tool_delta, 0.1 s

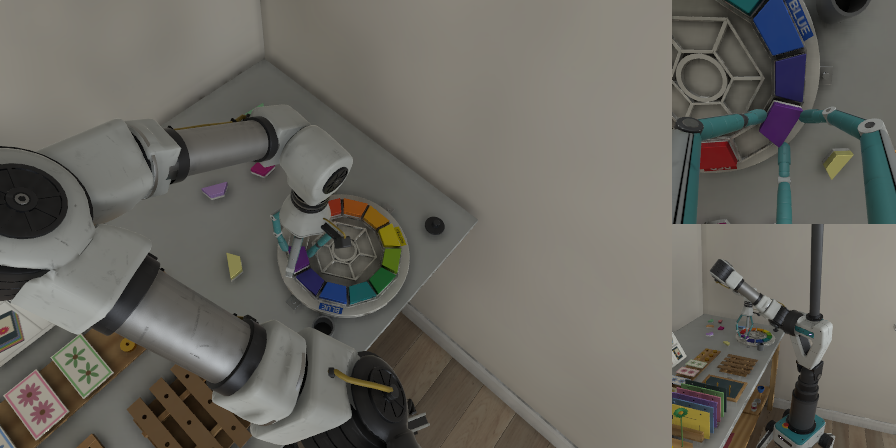R -23 773 330, -12 99 -6, -95 -13 -30, 41, tips 0 -29 200, 23 13 200, -22 13 200. Base. Camera 818, 7 88 46, 100 -7 0

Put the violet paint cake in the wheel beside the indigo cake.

R500499508500500500485t500510498i496493499m504493498 B500500500
